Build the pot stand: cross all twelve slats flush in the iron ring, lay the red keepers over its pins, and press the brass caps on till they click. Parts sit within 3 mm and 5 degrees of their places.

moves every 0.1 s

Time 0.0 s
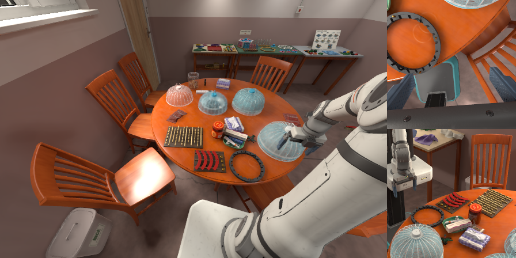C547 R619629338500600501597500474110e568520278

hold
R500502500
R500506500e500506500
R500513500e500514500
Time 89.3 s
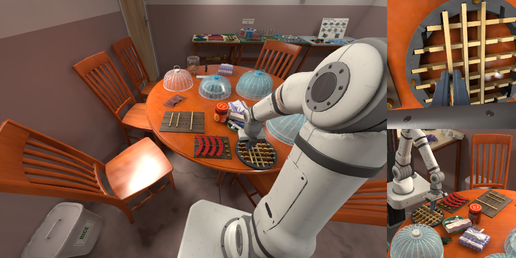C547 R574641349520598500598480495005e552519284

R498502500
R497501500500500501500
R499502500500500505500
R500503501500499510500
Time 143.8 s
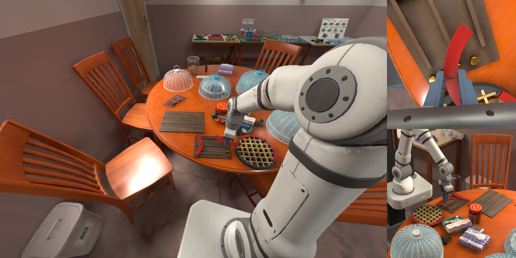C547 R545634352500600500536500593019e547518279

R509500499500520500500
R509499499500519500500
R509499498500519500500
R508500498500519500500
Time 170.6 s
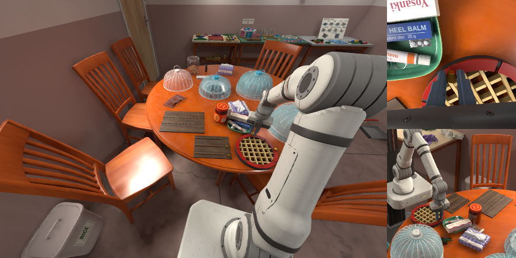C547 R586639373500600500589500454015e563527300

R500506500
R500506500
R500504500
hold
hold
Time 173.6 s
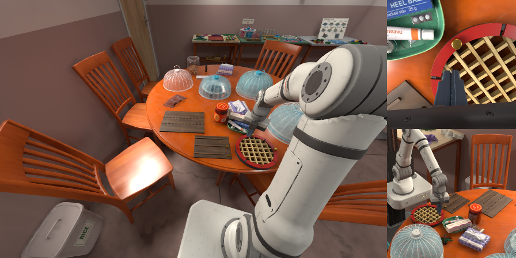C547 R575634364500600500580500440005e558523292

R460499467500518500500
R460499466500519500500
R460499467500519500500
R460501467500518501500
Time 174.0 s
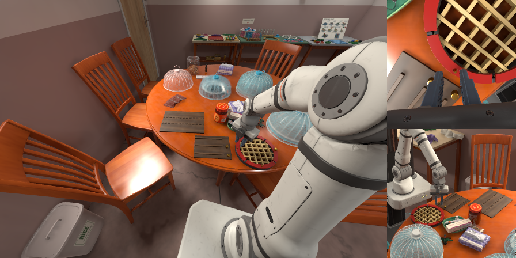C547 R561634352500600501563500423023e551518279

R463505470500516501500
R469510474499514501500
R480512484499509500500
R491512493500505500500
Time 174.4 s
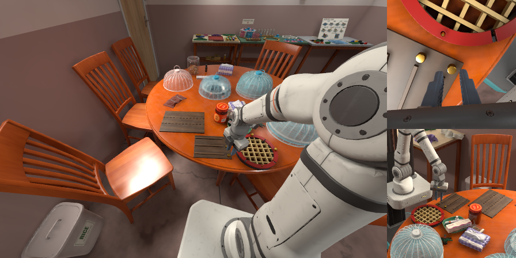C547 R548638341500600501547500412023e548516272

R497507498
R500503499500500501500
hold
hold
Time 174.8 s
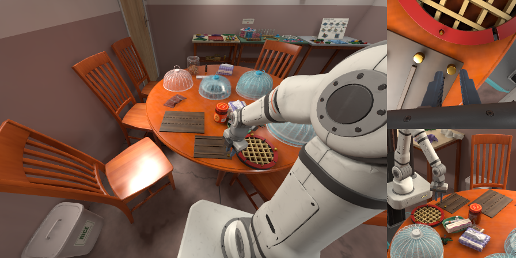C547 R547639341499600501546501411023e548516273

hold
hold
R500505500
R500510500
R500513500
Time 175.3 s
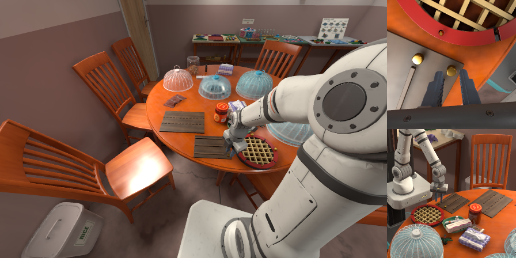C547 R547641341499600501546501411023e548517275

R500512500
R500509500
R500506500
R500503500
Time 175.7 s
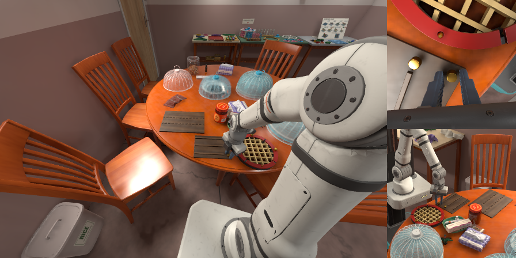C547 R547645341499600501546501411023e548517278

hold
hold
R500500500500500500477
hold
hold
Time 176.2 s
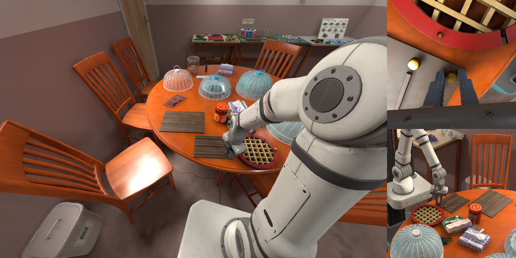C547 R547646341499600501546501411016e548518279

hold
hold
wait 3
R500491500
R502482499
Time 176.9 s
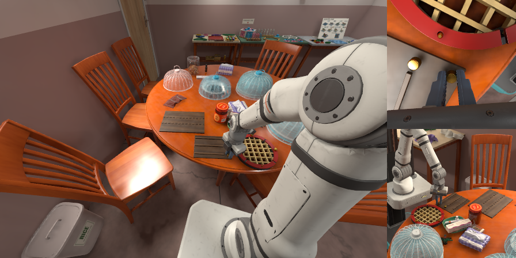C547 R547645341499600501546501411015e548517278

R513474493
R527473487
R539480482
R545490479
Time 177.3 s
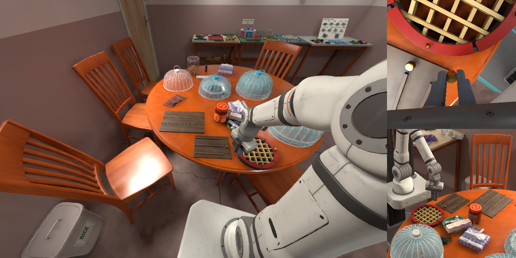C547 R557635337499600501546502411015e549515266

R548497477
R549500477
R545503479
R538507482
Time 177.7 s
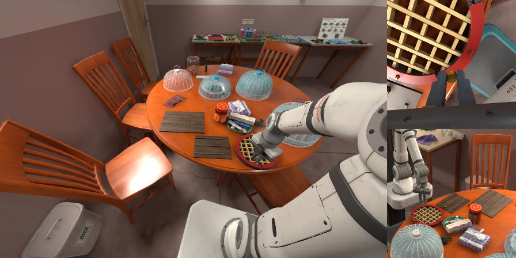C547 R574634329499600501546502411015e551515262

R525510487
R513511494
R505508498
hold
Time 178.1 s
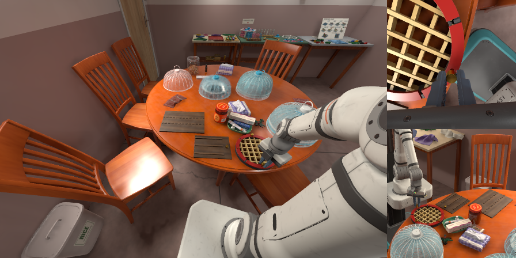C547 R583638324500600501546501411015e553515264

R500500500
hold
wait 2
R500501500
R500502500
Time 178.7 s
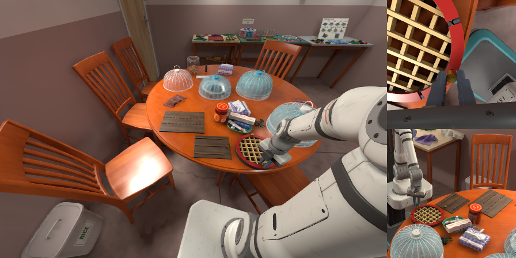C547 R583638324500600501546501411015e553515264

R500503500
R500504500
R500506500
R500506500
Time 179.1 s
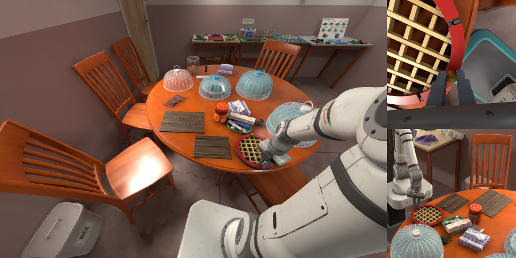C547 R584640324500600501546501411015e554515266

R500504500
hold
hold
R500500500500500500510
R500499500500500500506
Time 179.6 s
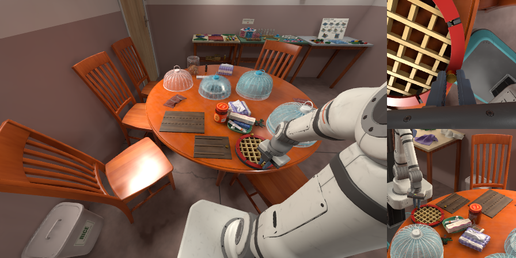C547 R584641324500600501546501411015e554515267

hold
R500499500
R500495500
R500491500
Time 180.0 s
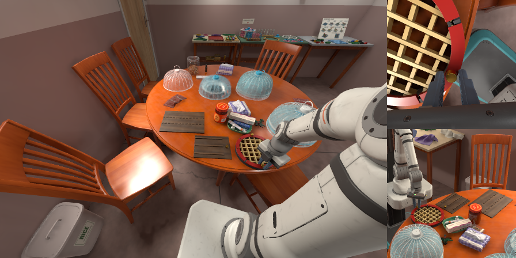C547 R583640324500600501546501411021e554515266

R500491500
R500495500500500500479
R500499500
hold
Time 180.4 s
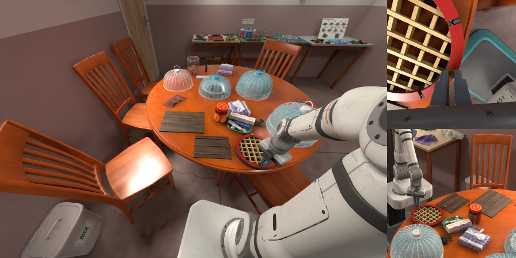C547 R584638324500600501546501411003e553515264

R500501500
R500501500
R500505500
R500509500
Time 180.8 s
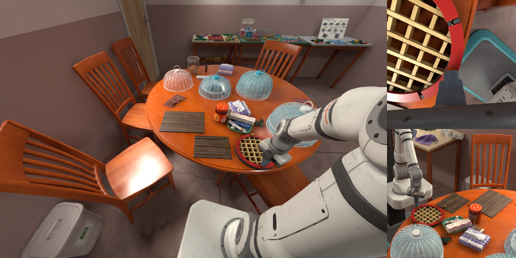C547 R584639324500600501546501411000e553515265

R500512500
R500514500
R500515500
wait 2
R500508500
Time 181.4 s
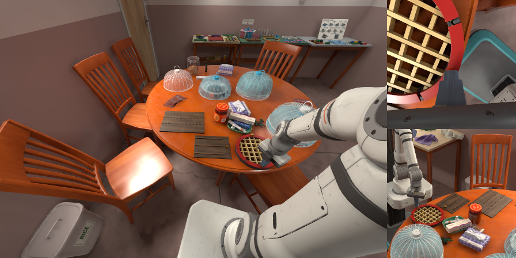C547 R584639325500600501546501411000e554515266

R498500502
R489491509
R478483519500500500523
R469484527
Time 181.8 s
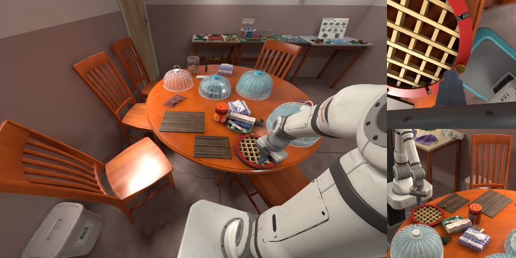C547 R581637326500600501546501411000e552515264

R464493531
R462499533
R461500534
R461500534
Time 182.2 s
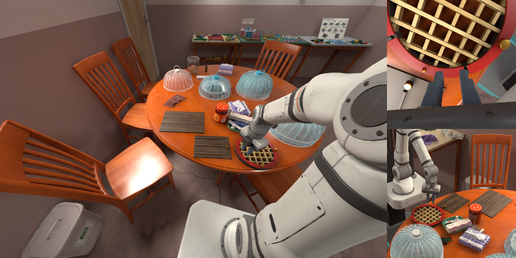C547 R564634341500600500546500411023e551516271

R461502533
R465506529
R471510524
R482512516
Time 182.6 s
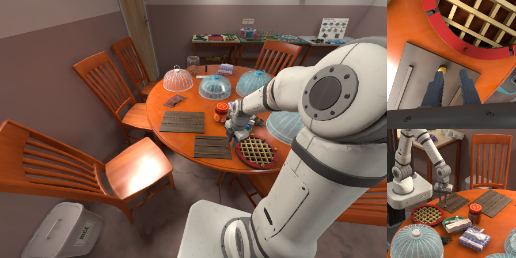C547 R549636353500600500546500411023e548518281

R492512508
hold
R500503500
hold
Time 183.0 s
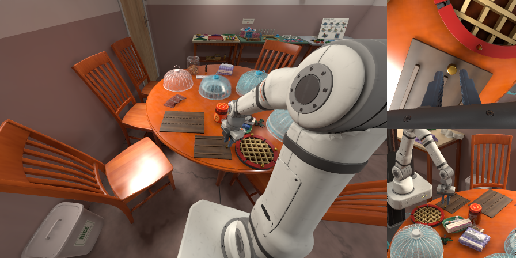C547 R547639355500600501546501411023e548519285

hold
R500505500
R500510499
R500513500
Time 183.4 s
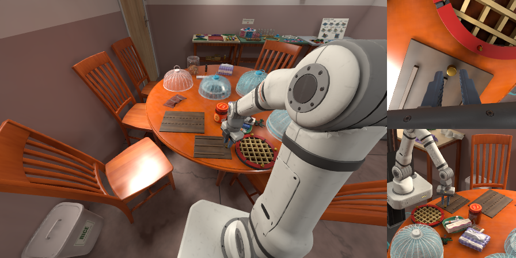C547 R547641355500600501546501411023e548520286

R500512500
R500509500
R500506500
hold
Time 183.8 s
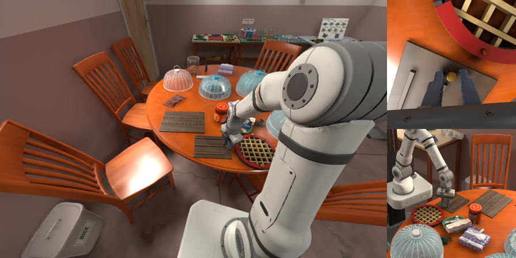C547 R547645355500600501546501411023e548521289

hold
R500500500500500500477
hold
hold
hold
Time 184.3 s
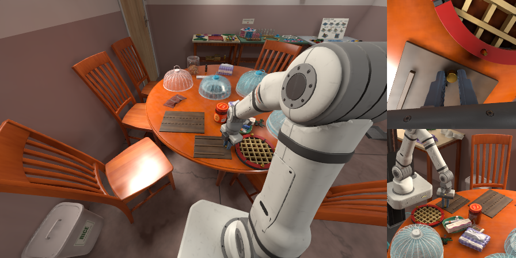C547 R547646355500600501546501411018e548521289

hold
hold
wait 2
R500492500
R502484499
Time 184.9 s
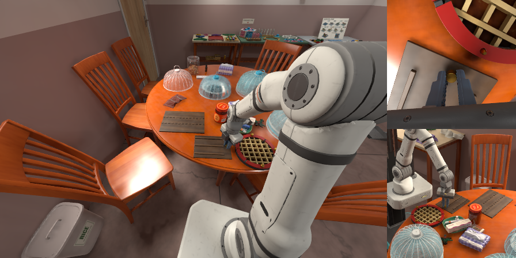C547 R547644355500600501546501411015e548521288

R510473495
R519470492
R528481489
R531497488
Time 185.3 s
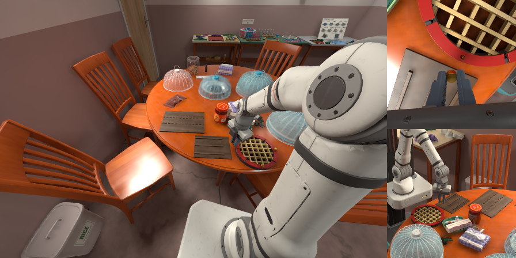C547 R556635351499600501546501411015e550518280

R522508491
R510510495
R503507498
R501503500
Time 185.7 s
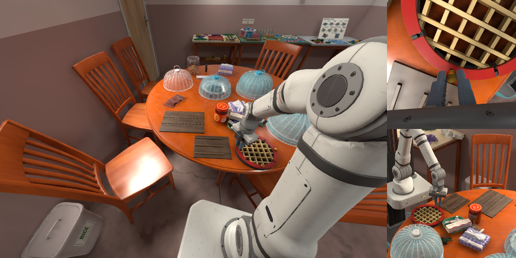C547 R560638349500600501546501411015e551518280

hold
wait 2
R500500500
R500502500
R500504500
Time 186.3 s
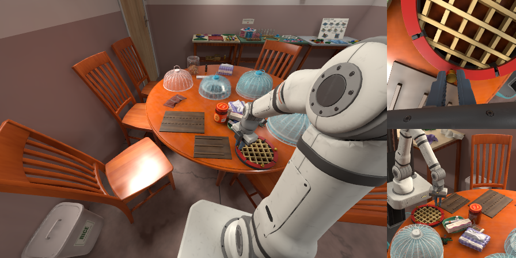C547 R560638349500600501546501411015e551518280

R500505500
R500505500
R500505500
hold
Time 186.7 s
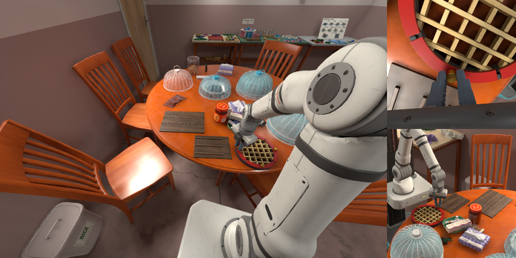C547 R560641350500600501546501411015e552519282

hold
hold
R500500500500500500510
R500499500500500500506
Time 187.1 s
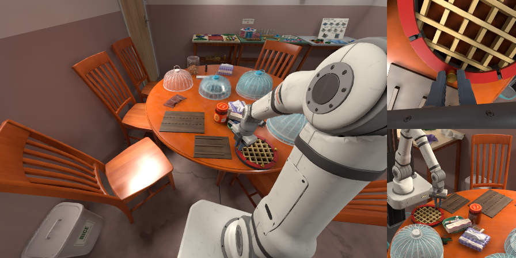C547 R560641350500600501546501411020e552519282

hold
hold
R500495500
R500491500
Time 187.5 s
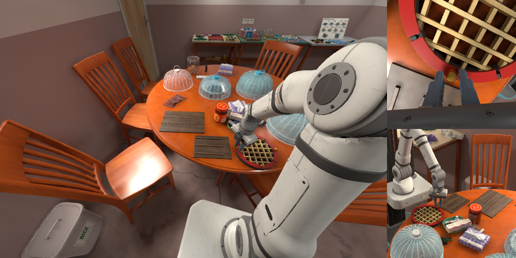C547 R560639349500600501546501411021e551518281

R500491500
R500495500500500500479
R500499500
R500501500
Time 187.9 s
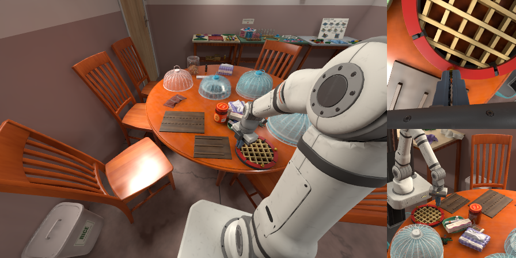C547 R560638349500600501546501411000e551518280

hold
R500501500
R500505500
R500509500
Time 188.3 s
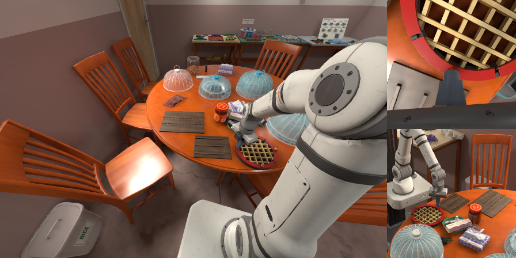C547 R560639350500600500546501411000e551518281

R500512500
R500514500
R500515500
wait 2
R500506500
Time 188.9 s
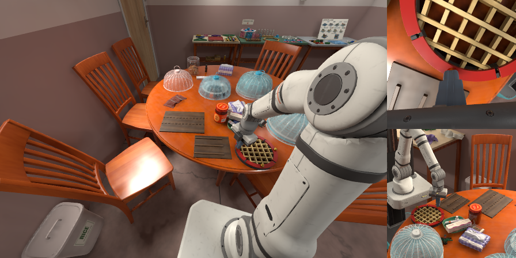C547 R560639350500600501546501411000e552518282

R500494500499500500540
R500473500500500500540
R500452500500500500540
R500446500500500500540
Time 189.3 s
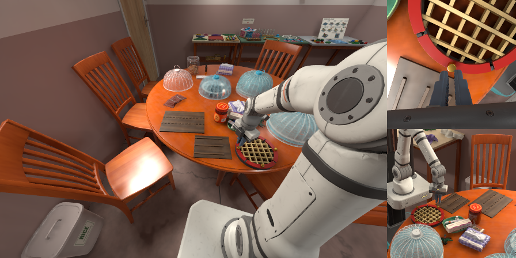C547 R560629349499600501546501411013e550517274

R500451501500500500540
R500464500500500500540
R500477500500500500540
R500490500500500500540
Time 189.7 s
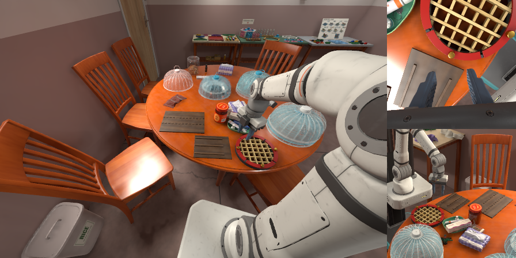C547 R560614349500600501546501411049e549515266

R500496501500500500540
R500500499500500500540
R500501500500500500540
R500500500500500500534
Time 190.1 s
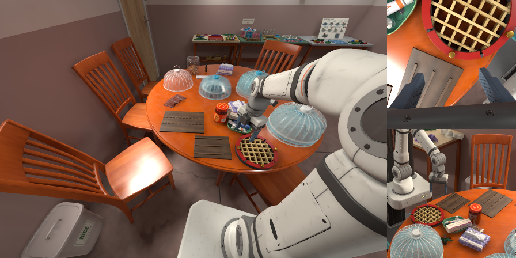C547 R560613349500600501546501411085e549515266

R500500500
hold
hold
hold
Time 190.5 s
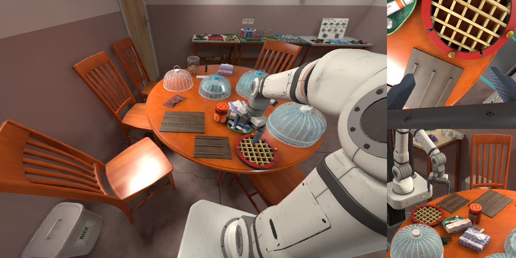C547 R560613349500600501546501411110e549515266

hold
hold
hold
hold
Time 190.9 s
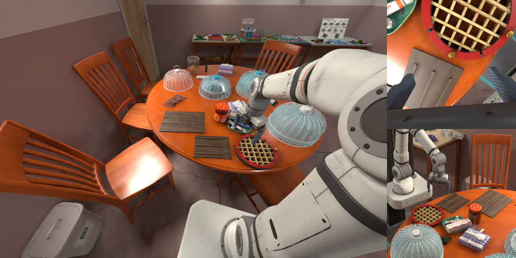C547 R560613349500600501546501411110e549515266

hold
hold
hold
hold
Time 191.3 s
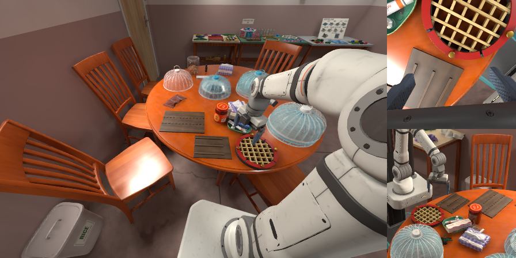C547 R560613349500600501546501411110e549515266

done
